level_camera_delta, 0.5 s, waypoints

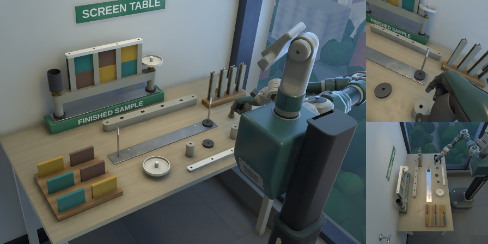R 304 976 1403, -27 94 -19, -57 0 82, 31, tips 15 15 124, 15 79 126, 6 44 74, -10 40 66, -21 39 59. Base. Camera 1073, 4 58 81, 100 -7 0

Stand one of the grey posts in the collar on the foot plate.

R500530501500500500499t500502500i500498500m500500500r500500500l500500500 B500500500
